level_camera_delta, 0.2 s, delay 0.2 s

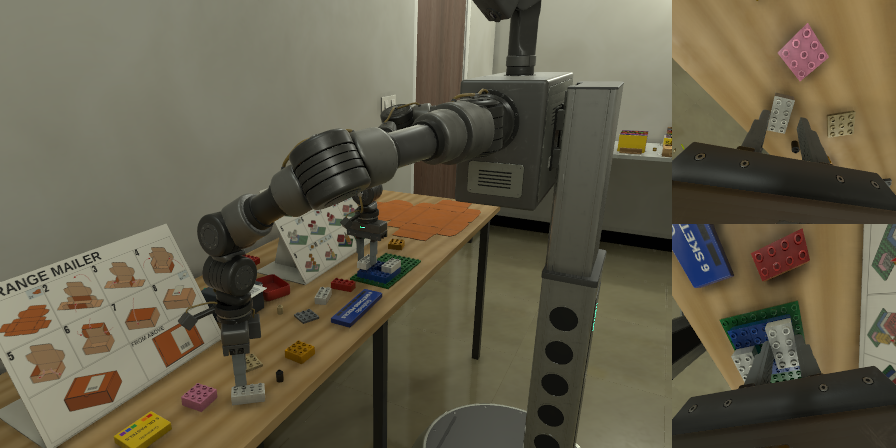R 76 575 1369, -1 100 0, -84 0 55, 30. L -199 573 820, 0 100 0, -17 0 99, 39. Base. Camera 633, -1 32 95, 100 3 0

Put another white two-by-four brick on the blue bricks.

R500500500500500500470 L497501496500501500500 B500500500
